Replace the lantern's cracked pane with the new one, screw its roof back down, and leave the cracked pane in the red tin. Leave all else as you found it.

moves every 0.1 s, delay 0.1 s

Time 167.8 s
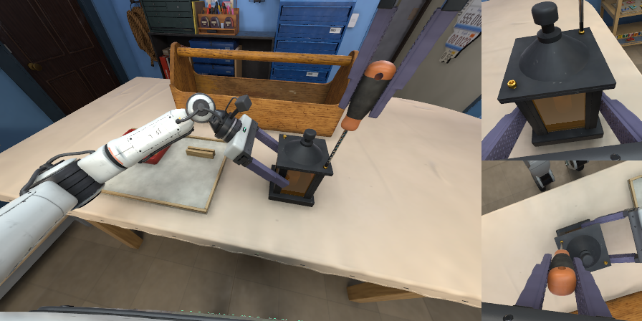C546 R547533310501600500429500570032e601484261 L532585324580557484480500402102e416566297

R500504500500548501500e495491490
R500504500500548500500e495490490
R500504500500548500500e494490490
R500504500500548501500e498496495
R500504500500548501500e500499498
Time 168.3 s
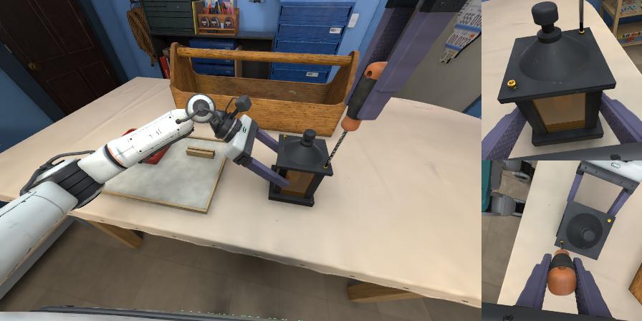C546 R548533309501600500509500600032e598478256 L532585324580557484480500402102e416566297

R499504500500546500500e502501500
R499504500500536500500
R500503501500523501500
R500503501500511501500
hold
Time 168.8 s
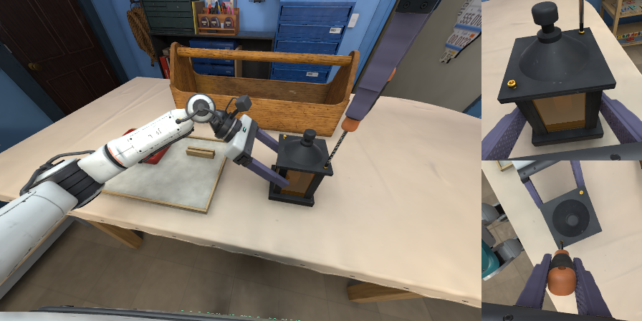C546 R548534309500600500572500570032e598478255 L532585324580557484480500402102e416566297

hold
hold
R500503500501514500500e504504502
R499503500501528500500
R500503501500533501500e501501500
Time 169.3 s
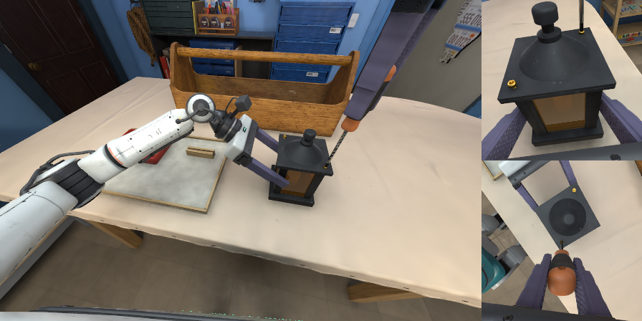C546 R547533309501600500582500557032e598478255 L532585324580557484480500402102e416566297

R500503501500534501500e501501501
R499503501500534500500
R499503501501533500500e502501501
R500503501501528500500
R500503501500521501500
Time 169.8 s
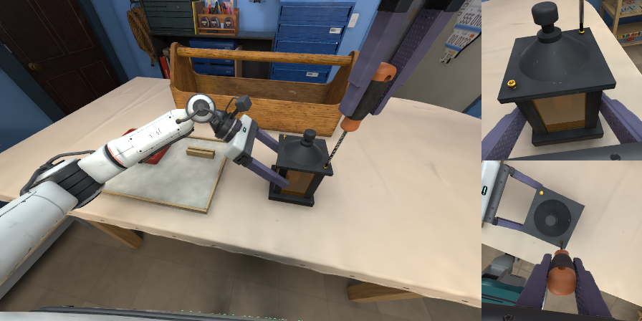C546 R547534309501600500600499501032e598478255 L532585324580557484480500402102e416566297

R500503501500512500500
hold
hold
hold
R500502501501498501500
R500500501501495501500
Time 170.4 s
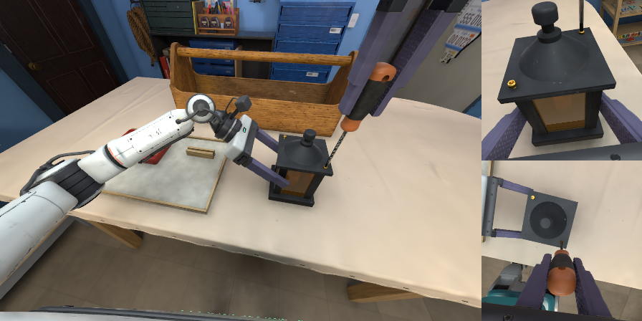C546 R547534309500600500599500490032e598478255 L532585324580557484480500402102e416566297

R500497501500495500500
R500493501
R500491500
R500492499
R500495500
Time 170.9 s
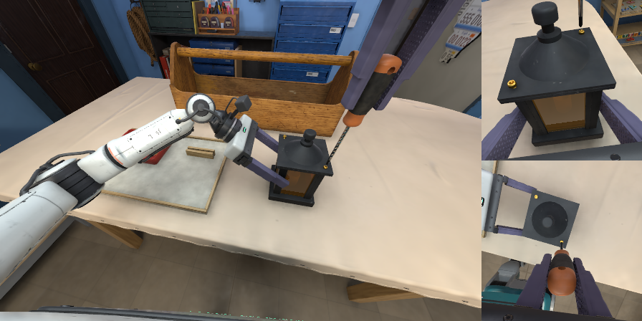C546 R547531309500600500600500494032e597477255 L532585324580557484480500402102e416566297

R499497500500497500500
R497498498500480500500
R494499497500462500500
R489500497500454501500e501507510
R483499497500453501500
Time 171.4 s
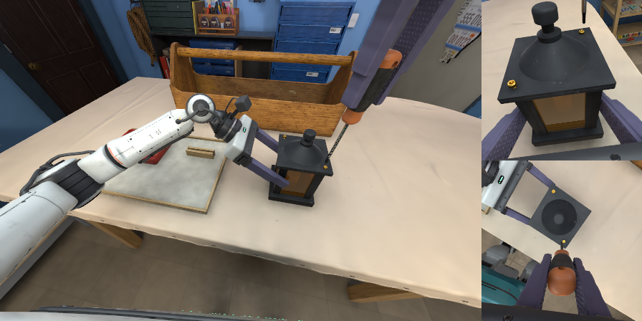C546 R544530308500600500592500540032e598480258 L532585324580557484480500402102e416566297

R477499499500452500500
R474499504500452500500
R473499510500452500500e480505522
R474499515500452500500e477506522
R476500521500452501500e476509524
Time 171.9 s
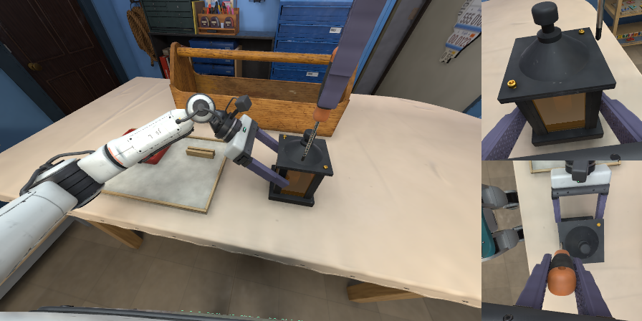C546 R532529311500600500533500594032e592482267 L532585324580557484480500402102e416566297

R481500526500452501500
R488500529500452501500e478511521
R494501530501452500500e479506514
R500501530501452500500e482505510
R505501527501452500500e486504507
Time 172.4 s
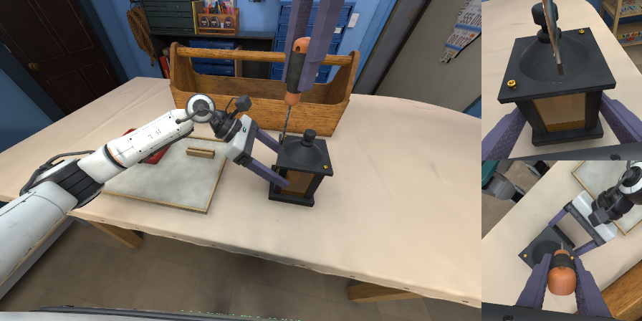C546 R525529325500600499446500584032e579487278 L532585324580557484480500402102e416566297

R509501523501452500500e492505507
R510501518501452500500e495506506
R509501512500452500500e497502502
R506500507500455500500e498501501
R503499503501472500500
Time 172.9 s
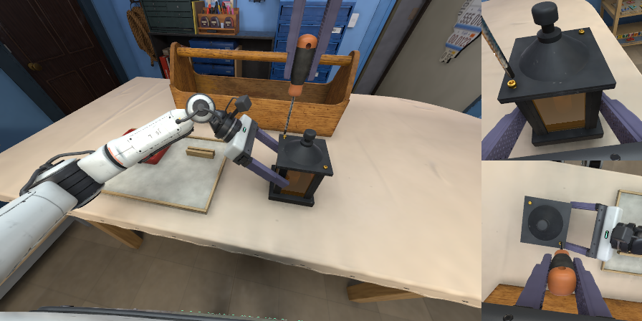C546 R529530335500600499401500511032e574490282 L532585324580557484480500402102e416566297

R501500501501490500500
hold
hold
R500503500
R500506500
R500506500
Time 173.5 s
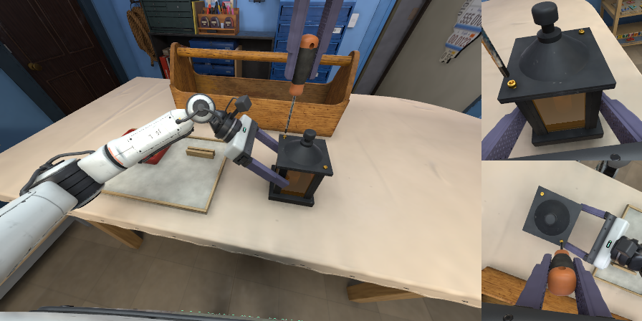C546 R530530336500600500400500494032e575490282 L532585324580557484480500402102e416566297

R500505500
R500505500
R500505500500503500500
R500504500500522500500
R500505501499542500500
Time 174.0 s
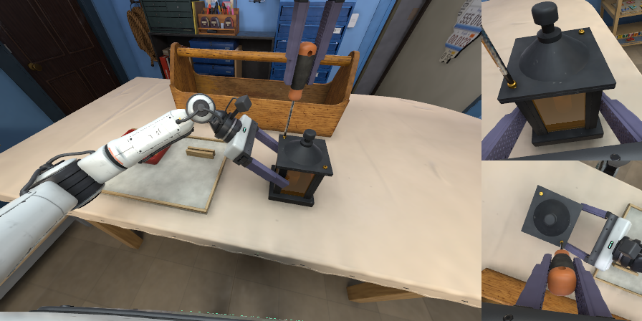C546 R530533336500600500400500496032e576491283 L532586324580557484480500402102e416566297

R500504501499552500500
R500504500499554500500e497493494
R500504500500554500500
R500504500500554500500
R500504500500555500500
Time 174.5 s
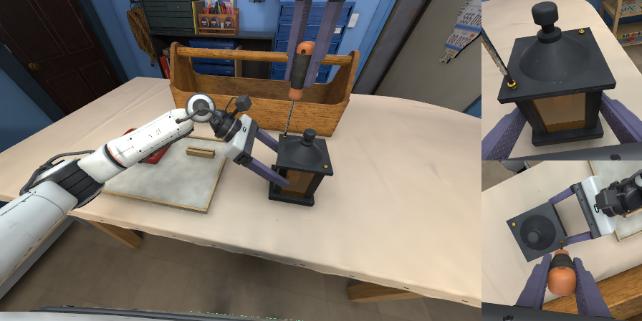C546 R530532336500600500435500576032e575488280 L532585324580557484480500402102e416566297

R499504500500555500500
R499505500500554500500e497491494
R499505500500554500500e496491493
R499505500500554500500e496492493
R499504500500554500500e495492493
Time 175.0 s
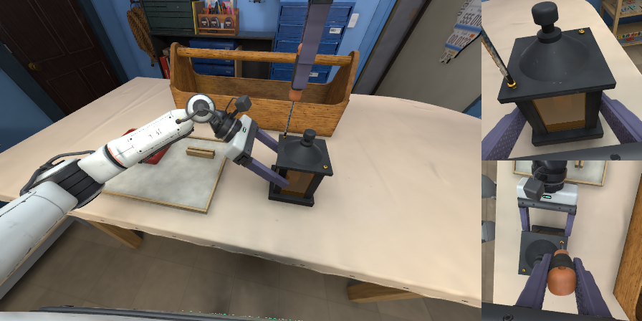C546 R530533336500600500531500595032e573484277 L532585324580557484480500402102e416566297

R499504500500555500500
R499504500500555500500
R499504501500554500500
R499504501500554500500
R499504501500554500500e497497496
